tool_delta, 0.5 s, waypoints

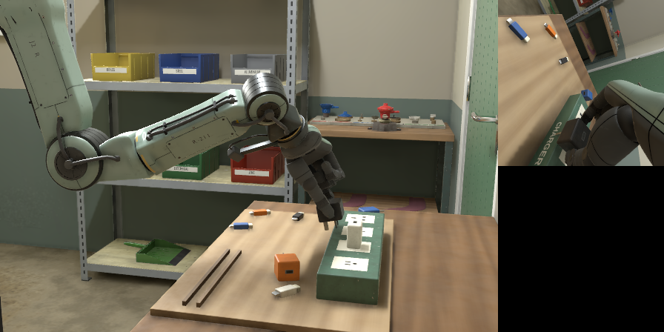R 153 295 1103, 49 86 -12, 24 0 97, 25, tips 19 24 149, 20 85 150, 8 53 81, -13 50 72. Base. Camera 1201, 0 20 98, 100 -1 0

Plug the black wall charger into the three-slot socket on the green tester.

R465561510500511500485t500505500i500495499m500500500r500500500 B500500500
